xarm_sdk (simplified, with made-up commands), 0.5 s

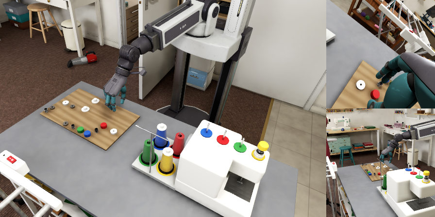R 649 -50 137, 1 1 -100, 100 2 1, 44, tips 15 18 122, 24 77 123, 6 77 123, -8 31 78, -19 32 70. Base. Camera 1201 523 798, -65 -39 -65, -56 82 6
arm.set_servo_cartesian([649.1, -49.7, 137.5, 179.4, -0.4, 91.0])
arm.set_gripper_position(403)
arm.move_thumb(15.2, 17.9, 121.8)
arm.move_index(23.8, 77.2, 123.1)
arm.move_middle(6.5, 76.7, 122.8)
arm.move_ring(-8.4, 31.1, 77.9)
arm.move_little(-18.6, 32.2, 70.4)
base.move(0.0, 0.0, 0.0)

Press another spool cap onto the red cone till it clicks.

arm.set_servo_cartesian([658.8, -168.2, 109.2, 179.5, 0.0, 77.4])
arm.set_gripper_position(407)
arm.move_thumb(15.3, 17.9, 121.8)
arm.move_index(23.8, 77.7, 123.0)
arm.move_middle(6.4, 76.8, 122.8)
arm.move_ring(-8.4, 30.9, 77.2)
arm.move_little(-18.2, 32.2, 70.4)
